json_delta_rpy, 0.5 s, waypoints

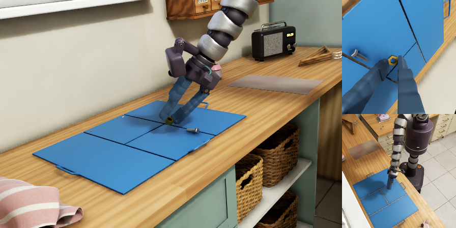R 710 -166 61, 61 -8 -79, 77 31 57, 25. Camera 730 823 418, -4 -94 -34, -99 7 -10

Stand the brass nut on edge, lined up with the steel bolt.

{"arm": {"position": {"x": -34.6, "y": -4.5, "z": -5.5}, "rotation": {"roll": -39.1, "pitch": 5.3, "yaw": 16.2}, "grip": 0.16}}
